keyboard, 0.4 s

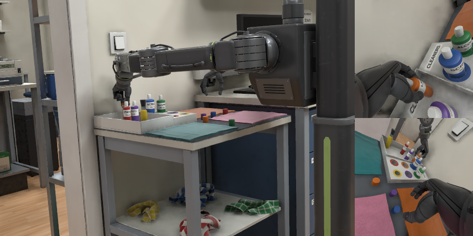R 135 192 1846, -1 100 0, -100 -1 7, 42, tips 13 12 105, 20 66 106, 5 67 105, -9 34 56, -18 33 50. L -213 223 1792, 0 100 0, 32 0 -95, 28, tips 13 -18 105, 20 -59 105, 5 -59 105, -9 -34 56, -18 -32 50. Base. Camera 1095, -1 15 99, 100 5 0

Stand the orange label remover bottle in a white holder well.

L> x18 thumb 2 -22 -8 index -1 8 -3 middle 0 7 -4 ring 0 0 -3 little 1 0 -2
